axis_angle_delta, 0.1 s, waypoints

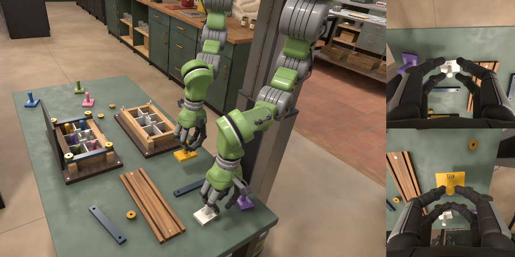R 394 119 142, 1 1 -100, -100 5 -1, 12, tips 19 -14 146, 18 14 146, -18 6 144, -18 -6 144. L 441 344 107, 0 0 -100, 100 -5 0, 20, tips 18 18 146, 18 -18 146, -18 -18 147, -18 18 146. Base. Camera 839 705 697, -51 -66 -55, -82 56 9

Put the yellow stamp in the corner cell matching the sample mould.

right position: 0.0 0.0 2.5; rotation: -0.61 0.35 -0.71 0.3; gripper: 0.0; thumb: 0.0 1.0 -0.4; index: 0.0 -1.5 -0.6; middle: 0.0 -0.6 -0.3; ring: 0.0 0.6 -0.3
left position: 0.0 0.0 0.0; rotation: -0.50 -0.63 -0.59 0.2; gripper: 2.0; thumb: 0.0 0.0 0.0; index: 0.0 0.0 0.0; middle: 0.0 0.0 0.0; ring: 0.0 0.1 0.1
base: 0.0 0.0 0.0
